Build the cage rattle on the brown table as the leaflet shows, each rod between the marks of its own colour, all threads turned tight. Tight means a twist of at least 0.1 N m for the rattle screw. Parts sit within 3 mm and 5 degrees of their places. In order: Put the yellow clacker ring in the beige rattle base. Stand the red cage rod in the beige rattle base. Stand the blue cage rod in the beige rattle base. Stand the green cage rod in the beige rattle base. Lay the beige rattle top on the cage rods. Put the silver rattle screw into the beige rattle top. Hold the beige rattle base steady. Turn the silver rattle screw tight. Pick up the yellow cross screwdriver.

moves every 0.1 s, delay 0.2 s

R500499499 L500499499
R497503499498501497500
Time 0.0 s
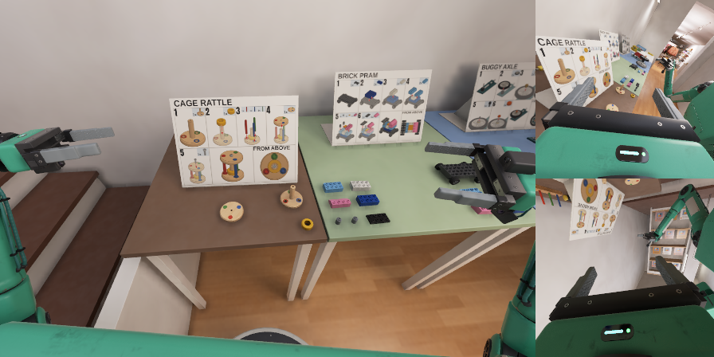C545 R582564321406510534468512406110e628635251 L422559337592509539540474412110e375630262

R493508500495504493500
R485516502494505491500
R477527504493505490500
R470534505492505490500
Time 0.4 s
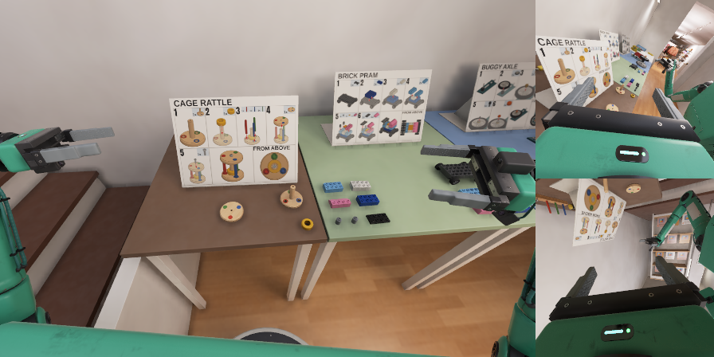C545 R579568322409520537465510407110e631633249 L422559337592509539540474412110e375630262

R468536505493505490460
R468537505494505491460
R468538506495505492471e493506498
R468538506495504492500e490508501
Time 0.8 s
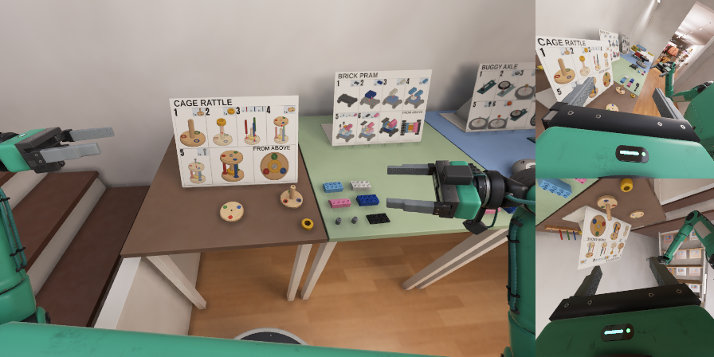C545 R564586325417539540458505409061e631633245 L422559337592509539540474412110e375630262

R468538506495504492500e490507504
R468538506495504492500e489508506
R469538506494504492500e486509509
R470538506494505491500e483509511
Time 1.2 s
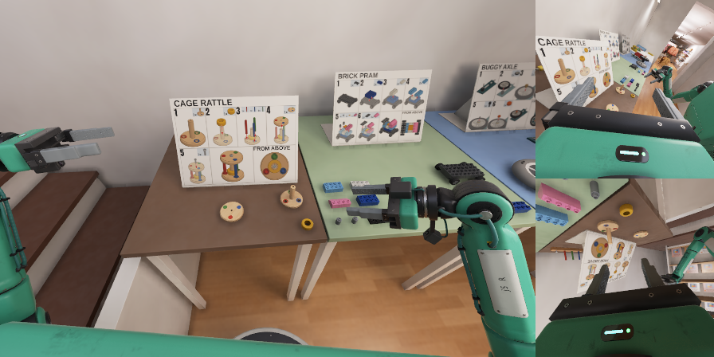C545 R551601328424549541454503411060e627637246 L422559337592509539540474412110e375630262

R471538507494505491500e482509513
R475535506493505491500e482508515
R482528505493505491500e485506516
R490517502496503493500
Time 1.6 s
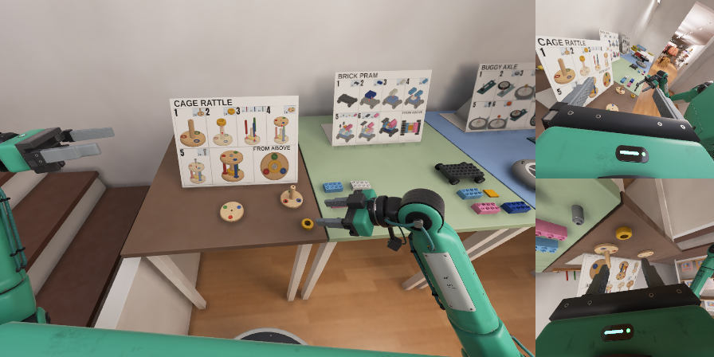C545 R539618331434563541448501414060e619641251 L422559337592509539540474412110e376630262

R497506500
hold
R501499499
hold
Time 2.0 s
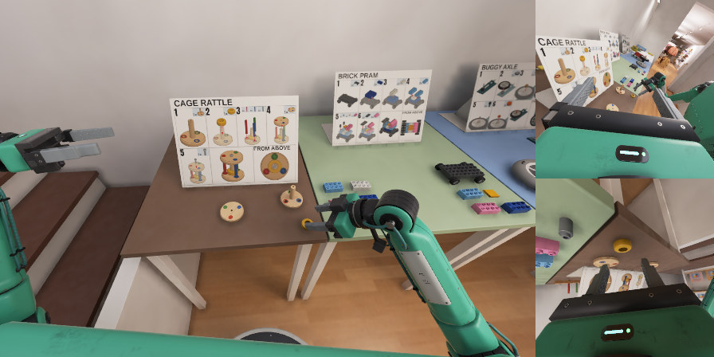C545 R536622332439568540446501416060e617642254 L422559337592509539540474412110e376630262

hold
hold
R501499499
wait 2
R500501499
R498511500
R495520502499500500500
R494522503
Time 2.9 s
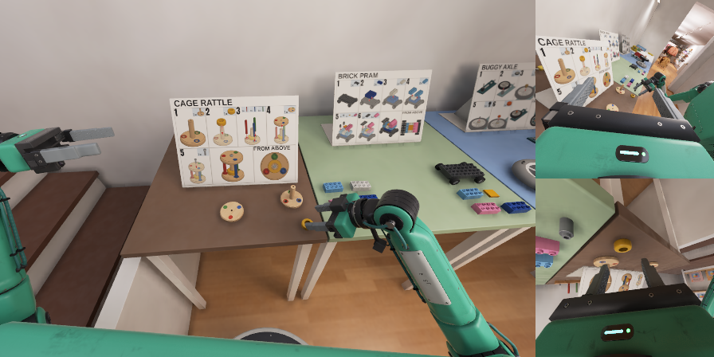C545 R536624332439568540446501416060e617642253 L422559337592509539540474412110e376630262

R494517502
R496511501
R498507500
hold
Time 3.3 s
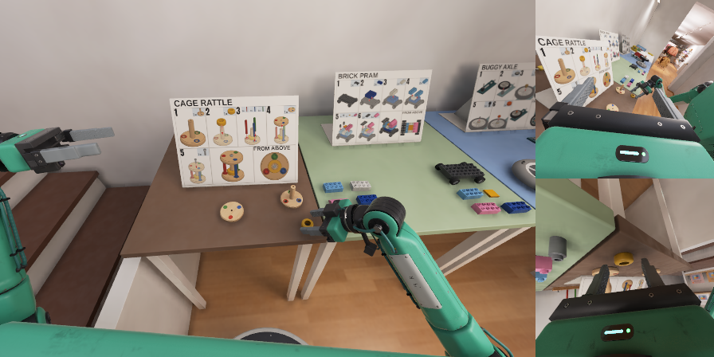C545 R534632333439569539446500416060e615644250 L422559337592509539540474412110e376630262

hold
R501499500500501500460
R501499500500501500460
R500499499500500500460
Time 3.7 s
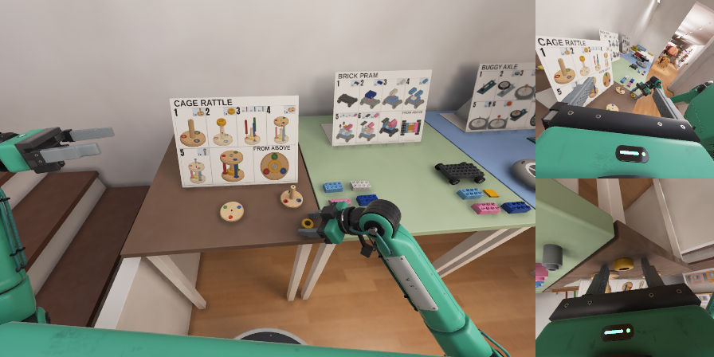C545 R533633334439569539446500416059e615644250 L422559337592509539540474412110e376630262

R500499499501500500466
hold
hold
R501492499
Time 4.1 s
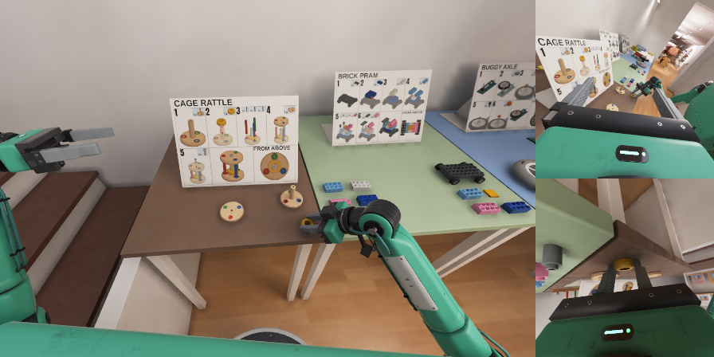C545 R533633334439569540445501416034e614644250 L422559337592509539540474412110e376630262

R501483501
R498473507500502500500e492497526
R494466515499504500500e485497537
R490464526500505500500e480493548
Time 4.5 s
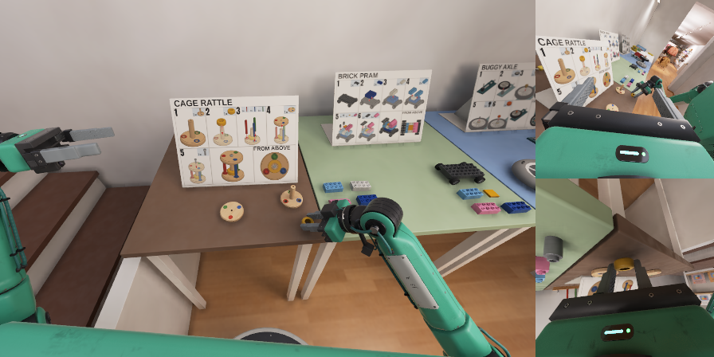C545 R533629334440569540445501416034e613643255 L422559337592509539540474412110e376630262

R487467535500506500500e477489552
R485473540500506500500e474488548
R485481539501506500500
R489492530501506500500 L501499498
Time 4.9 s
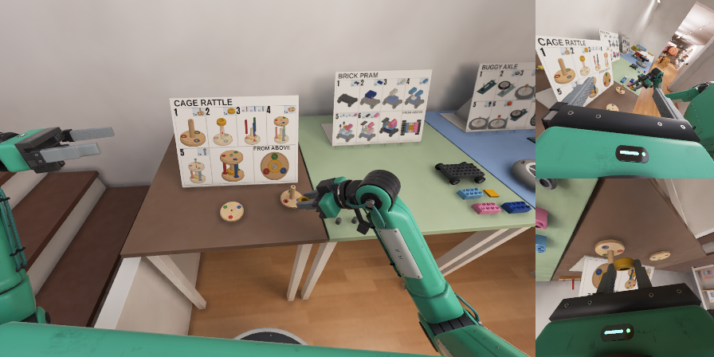C545 R528613350443569545438500422034e604639276 L422559337592509539540473412110e376630262

R493501519501506500500
R497503508
R500501501
hold
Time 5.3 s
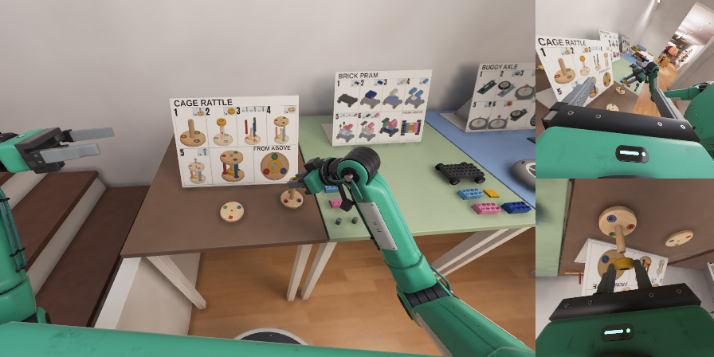C545 R524612359447569550432501427034e598637283 L422560337592509539540474412110e376630262

hold
R501503499
R500507499499500501500
R500511498
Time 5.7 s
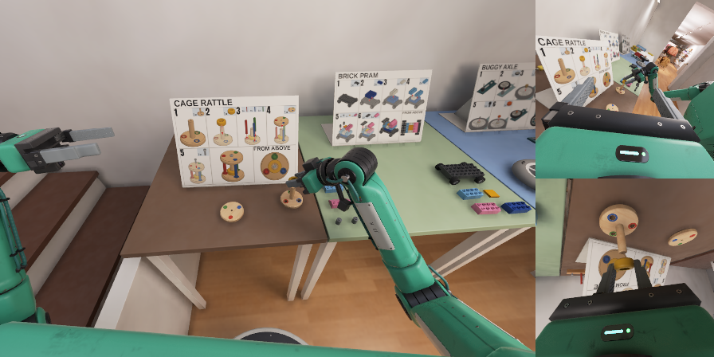C545 R524613359447569550432501427034e599638282 L422560337592509539540474412110e376630262

R501515498
R501521499
R501524499
R501524499e499509484
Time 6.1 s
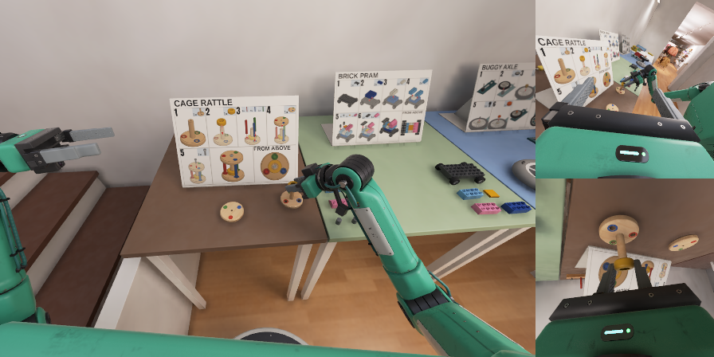C545 R524620359447569549432500427034e599640278 L422559337592509539540474412110e376630262

R501520499
R501514499
R501509499
R501504499
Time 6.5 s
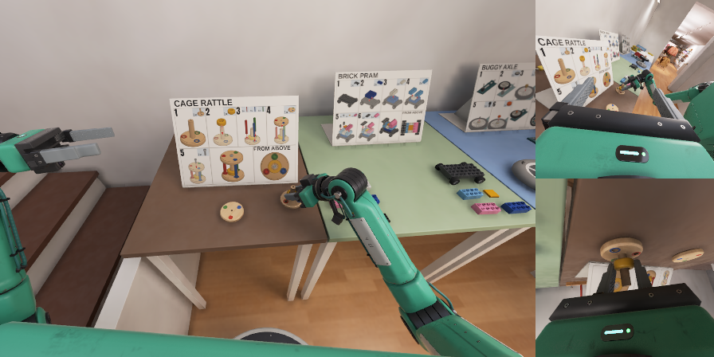C545 R524629359447569549432500427034e600643272 L422560337592509539540474412110e376630262

R501501499
hold
hold
R501500499500500500516
hold
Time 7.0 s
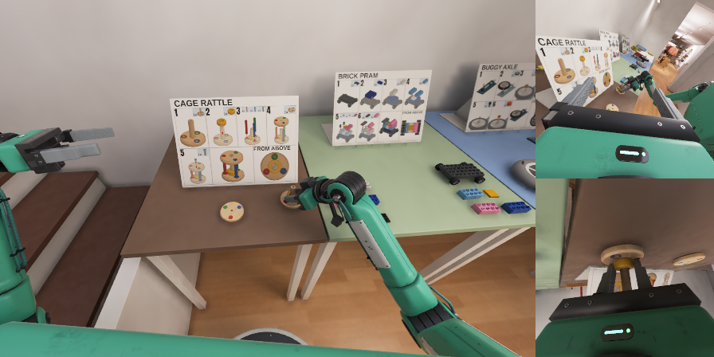C545 R524630359447569549432500427034e600644271 L422560337592509539540474412110e376630262

hold
hold
R501492499
R501481500
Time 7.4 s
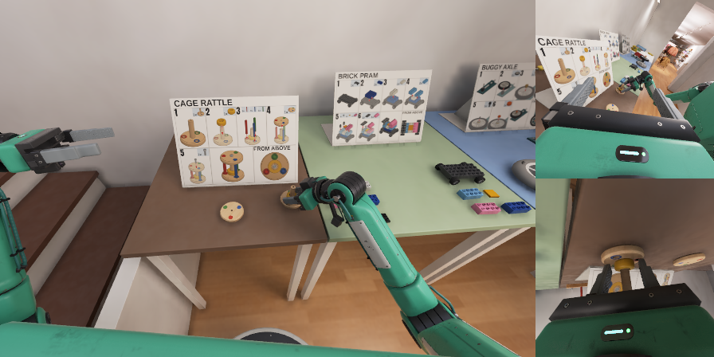C545 R524630359447569549432500427050e600644271 L422560337592509539540474412110e376630262

R503470500
R507464499
R519463498e507488517
R533467497e516488509
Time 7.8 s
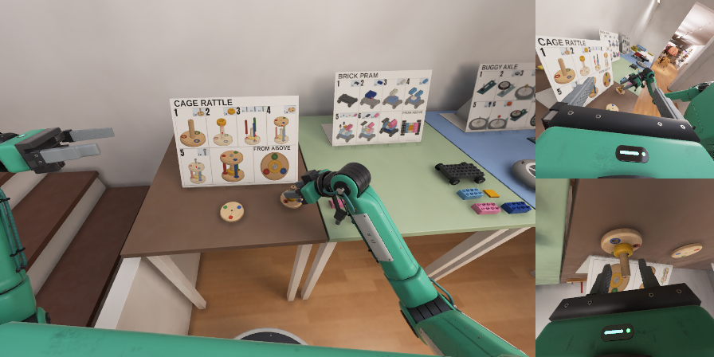C545 R525619359447569549432500427050e600640277 L422560337592509539540474412110e376630262

R545476496e526489498
R552486496e532490487
R555496495e533493479
R555503496e532495474
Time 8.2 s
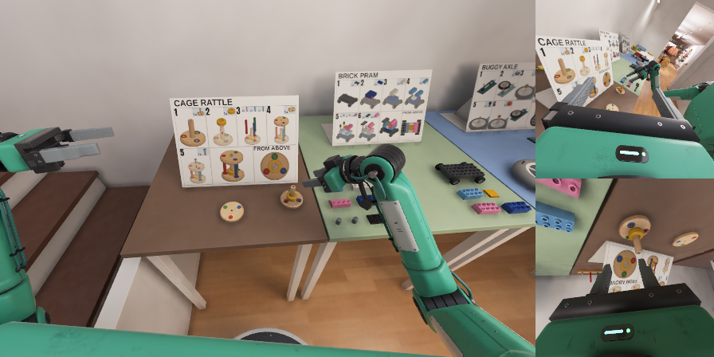C545 R543609358447569549432500427050e611635277 L422559337592509539540474412110e376630262

R549506496e527497474
R540507497e520497478
R525505498
R511502499
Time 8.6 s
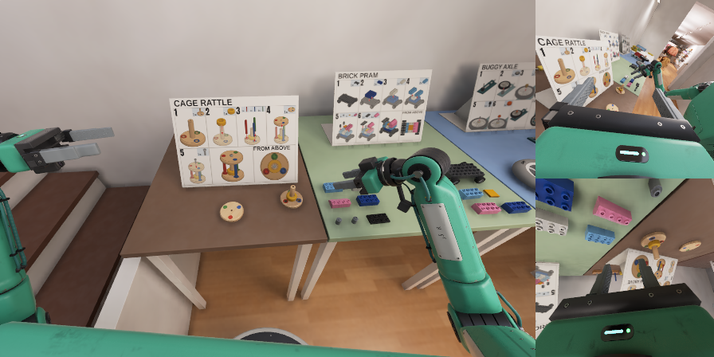C545 R563610356447569550432500427050e622633266 L422559337592509539540474412110e375630262

hold
R500500499
hold
R500498499 L501498499
R500495499e499496501 L501495499e500496501
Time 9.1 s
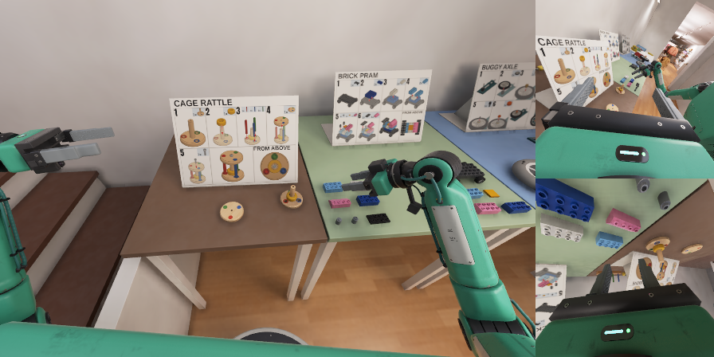C545 R566611356447569550432500427050e624633264 L422559337592509539540474412110e376630262

R500491499e499492500 L500490499e500491500
R501486499e499487500 L500486498e500486500
R501482499e500483500 L500482498e500483500
R500478499e500479501 L501478499e500479501
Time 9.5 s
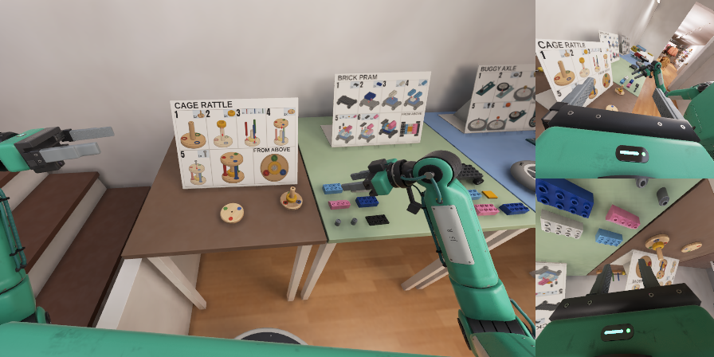C545 R566611356447569550432500427050e623634265 L422559337592509539540474412110e375631262

R500474499e500477503 L501474499e498476503
R500474499e500478503 L500474499e498476503
R501475499e500478502 L500475499e499477502
R501477499e500478501 L501477499e500478501
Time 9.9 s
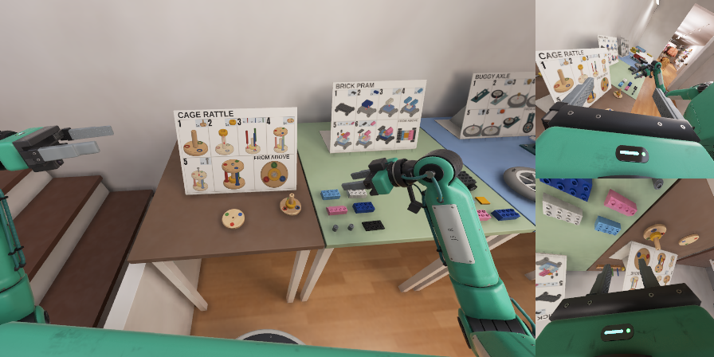C545 R566609356447569550432500427050e624634265 L422558337592509539540474412110e375630263

R500479499e500479500 L501479498e500480500
R500479499e500479501 L500478498e500479500
R500479499e499480500 L500479499e501480500
R501478499e499479500 L501478499e501479501
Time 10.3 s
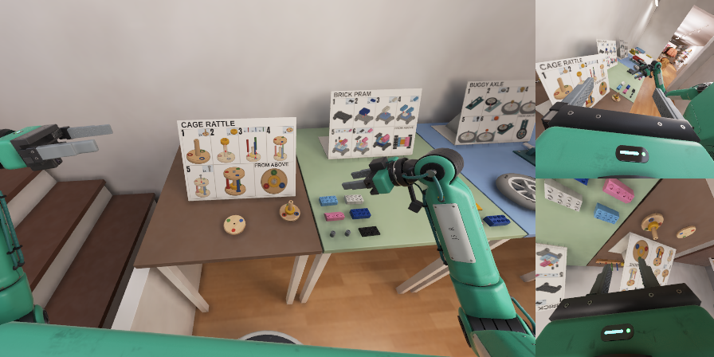C545 R566609356447569550432500427050e624634265 L422557337592509539540474412110e375630263

R501478499e500479501 L501478499e500479501
R501478499e500479501 L500478499e500479500
R500478499e500479501 L500478499e500479500
R500479499e499480500 L501479498e501480500
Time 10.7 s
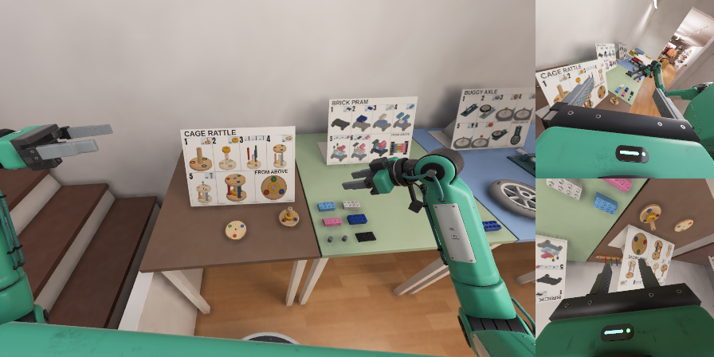C545 R566609356447569550432500427050e624634265 L422558337592509539540474412110e375630263

R500478499e499479500 L501478498e500479500
R500478499e500479500 L500478499e500479500
R501477499e500478501 L500477499e500478501
R501478499e500479500 L501478499e500479501
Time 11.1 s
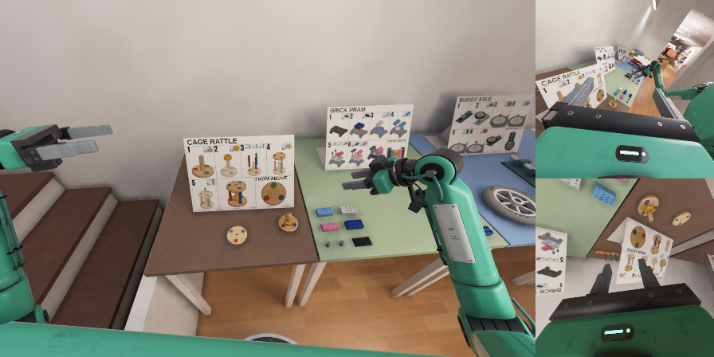C545 R566609356447569550432500427050e624633265 L422558337592509539540474412110e375629263

R500479499e500479500 L501479498e500479500
R500478499e500479501 L501478498e500479501
R501479498e499480500 L500479499e500480501
R501478499e499480501 L500478499e500479501
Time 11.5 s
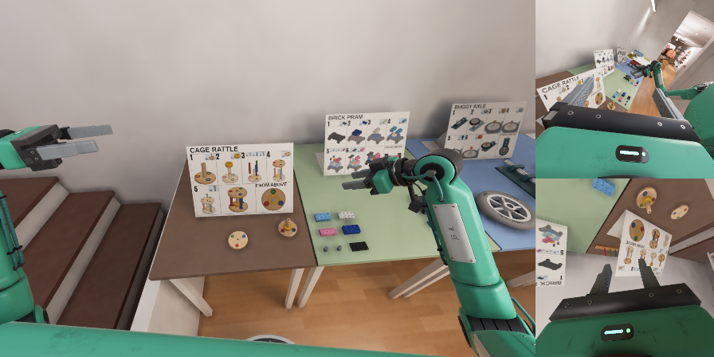C545 R566609356447569550432500427050e624634265 L422558337592509539540474412110e375630263

R500479499e499480501 L501479498e500479501
R500479499e500480501 L501479498e500480501
R500480498e500480500 L501480499e500480500
R501483499e499481498 L500482499e502482499
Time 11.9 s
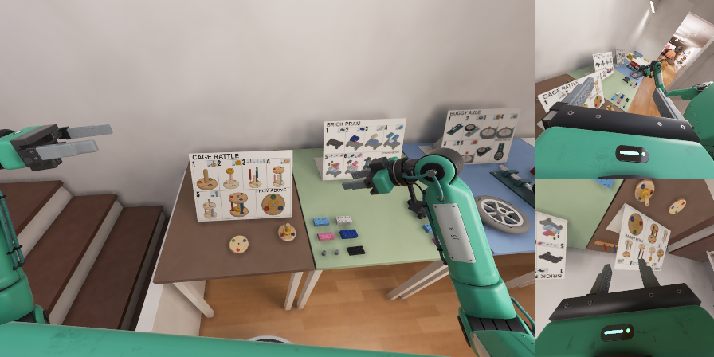C545 R566609356447569550432500427050e624632265 L422558337592509539540474412110e375629263

R501487499e498484496 L500486499e504485498
R501491499e499490498 L501491498e502490499
hold
hold
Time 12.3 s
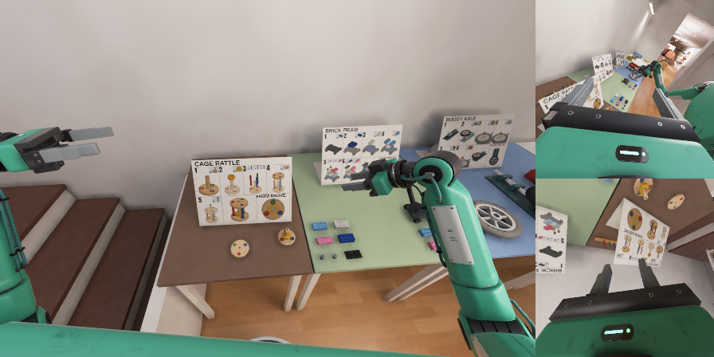C545 R566611356447569550432500427050e623633264 L422560337592509539540474412110e376630262

hold
L500498499
hold
hold
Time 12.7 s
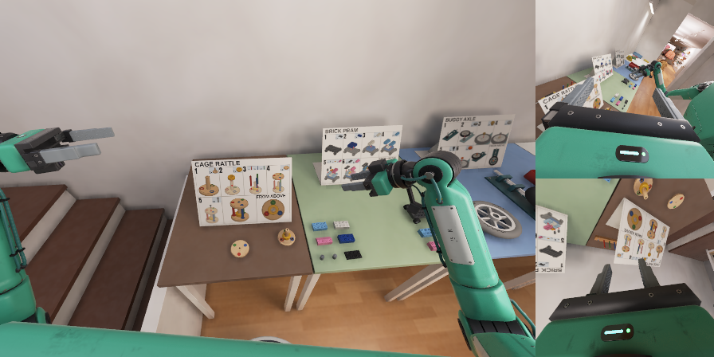C545 R566611356447569550432500427050e624633264 L422559337592509539540474412110e376630262

B502502494
B504506483
B508510471
B511513461
B514516451
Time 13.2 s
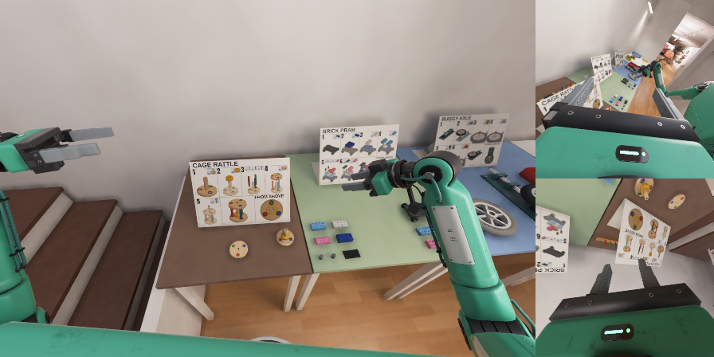C545 R566611357447569550432500427050e623633265 L422559337592509539540474412110e375630263

B516520441
R500499498 B519522433
B521523429
B522524425
